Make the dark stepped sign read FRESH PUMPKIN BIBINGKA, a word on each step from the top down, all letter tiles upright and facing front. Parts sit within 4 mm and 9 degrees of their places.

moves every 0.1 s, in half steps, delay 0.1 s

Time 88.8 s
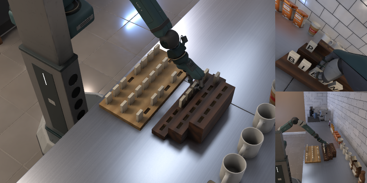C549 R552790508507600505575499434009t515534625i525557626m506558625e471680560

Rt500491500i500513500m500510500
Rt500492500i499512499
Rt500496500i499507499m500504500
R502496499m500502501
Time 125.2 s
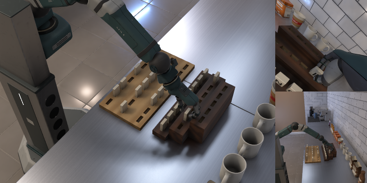C549 R541781467503600498581497441027t515525624i524568625m506567625e451686527

R498470501
R492456508
R480456519
R463468535
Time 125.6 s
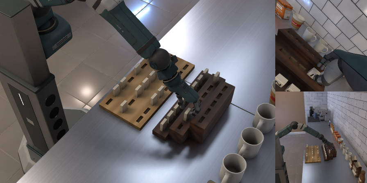C549 R540774468503600498581496441027t515526624i524567625m506568625e448680529

R443490552503500501500
R431510563
R425526570503500503500
R425536570503500503500
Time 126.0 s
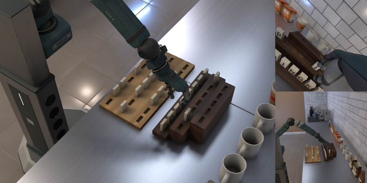C549 R529773478503600499581497441027t515526624i524567625m506568625e443672534

R430542566503500503500
R439542558503500501500
R455538543503500501500
R472532527
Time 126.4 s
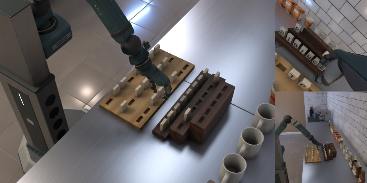C549 R513782492502600501581499441027t515526624i524567625m506568625e437665539

R488522514
hold
hold
hold
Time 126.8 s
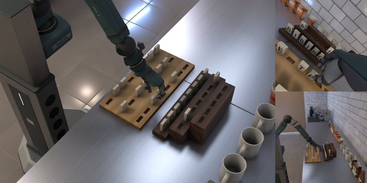C549 R511786495502600502581499441027t515526624i524567625m506568625e438665539

hold
hold
R498514501502502499500t500505500i500496500m500495500
R499528503
R501532502i500496500m500494500
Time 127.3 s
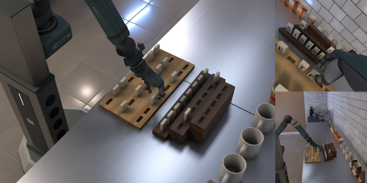C549 R510789495502600503580500441020t515529624i524564625m506564626e439667538

R500524500t500504500i500496500m500494500
R498514501t500504500i500496500m500494500
Rt500504500i500496500m500494500
Rt500504500i500496500m500494499
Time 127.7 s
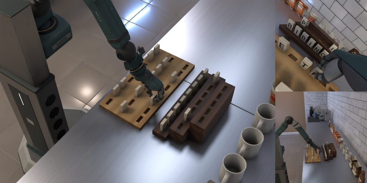C549 R511792495502600502580500441012t515533624i524560625m507558626e441668537

R500500500t500499500i500496500m500499499
Ri500495500
Ri500497500
Rt501509498i500499499m500496499
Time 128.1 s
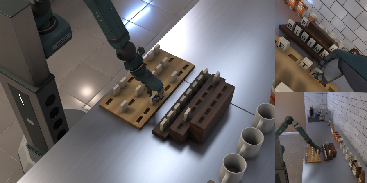C549 R511792495502600502580500441011t515531625i524556626m507557625e441668537

Rt501516496i499497498m499493498
R500498500t502519494i498494497m499491496
R500490500
R502476499
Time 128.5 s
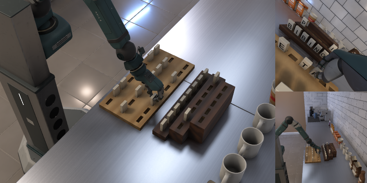C549 R511791495502600503580500441007t515535624i523557625m506556625e440668537

R512456497i499492497
R528442495502500499500
R556440488
R578446480504500498500
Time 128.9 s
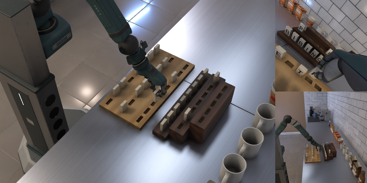C549 R515782494503600503580500441007t515535624i524557625m506556625e438665539

R595456478503500497500
R601468478503500497500
R603480477503500497500
R603488477502500495500
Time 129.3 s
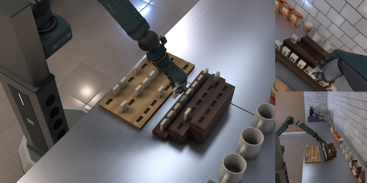C549 R535774490504600506581500441007t515535624i524557625m506556625e444670539

R593500479t501515495m499491496
R576510484501500497500
R548518491501500497500
R522520495
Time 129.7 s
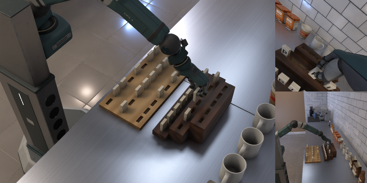C549 R553774486505600508581500441007t515535624i524557625m506556625e454683535

R506516500
R502510499
R500506500
R500502500
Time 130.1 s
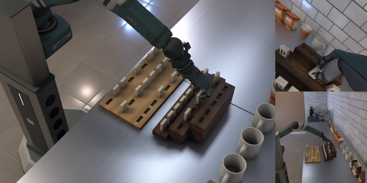C549 R555777485506600507581499441007t515535624i524557625m506556625e456687534

hold
hold
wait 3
R500502500497494503500
R501504502495488509500
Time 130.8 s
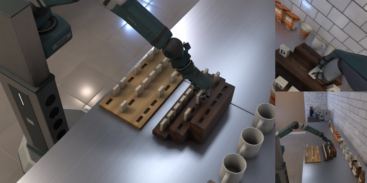C549 R554777485506600507581499441007t515535624i524557625m506556625e456687534

R501506502
R502508499t500515495
R500512500
R500512500
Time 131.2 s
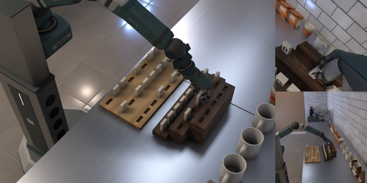C549 R555779485502600505584501445007t515535624i524557625m506556625e457688534

R500508500
hold
hold
hold
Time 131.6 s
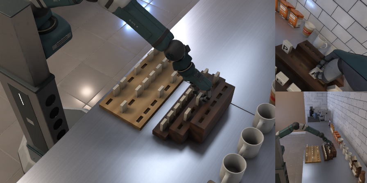C549 R555780485502600505584501445007t515535624i524557625m506556625e458689534

hold
R501502502t500508498i499496499m500495498
R501506502t501500500i500499500m500499500
R500506500t500498500i500502500m500502500
Rt500496500i500504500m500504500
Rt500492500i500510500m500511500
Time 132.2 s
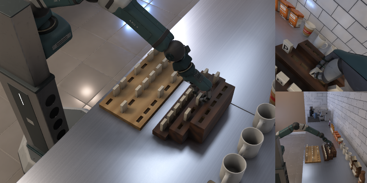C549 R555781486502600505584501445010t515532625i524558625m506557626e458689534

Rm500510500
Rt500496500
R500496500m501506500
R500486500t500501500
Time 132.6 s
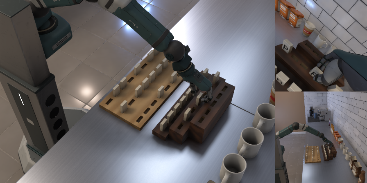C549 R554781485502600505584501445026t515525625i524567625m506564625e458689533

R498472501m501504501
R491456504m500501501
R473450509m500499500
R446456516
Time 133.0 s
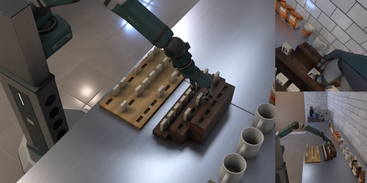C549 R553774486502600505584501445027t515526625i524568625m507569626e455683535

R422472521498502501500
R407486526m500499500
R399498529499502503500
R397506528499502503500
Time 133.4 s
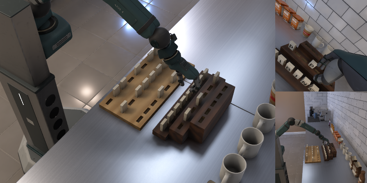C549 R539769490503600504583500444027t515526625i524568625m507568625e446672539

R397512528499502503500
R397516530499502503500
R399518529497502503500
R399520527
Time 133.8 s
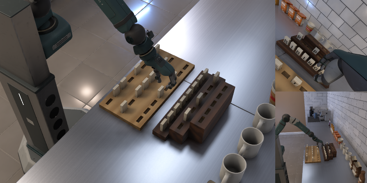C549 R517771496502600503582500443026t515526625i524568625m507567625e434661543

R399524527497502503500
R400526526497502503500
R401528528497502503500
R401530528498502505500
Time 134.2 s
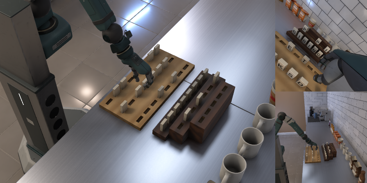C549 R496776502501600500581499442026t515526625i524568625m507567625e425655547

R409530525496502506500
R420530520
R439528515497500503500
R464522508
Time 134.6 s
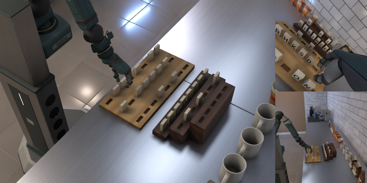C549 R477782507498600497581500441026t515526625i524568625m507567625e419653549

R482514503
R494506500500500500500
R497502499
hold
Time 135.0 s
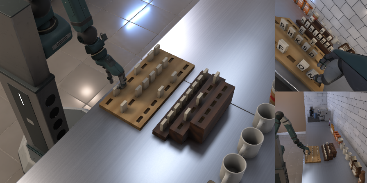C549 R472786508498600496581500441026t515526625i524568625m507567625e419653548

hold
hold
R500514500t500506500i500495500m500495500
R501528497
R501530497t500506500i500495500m500495500
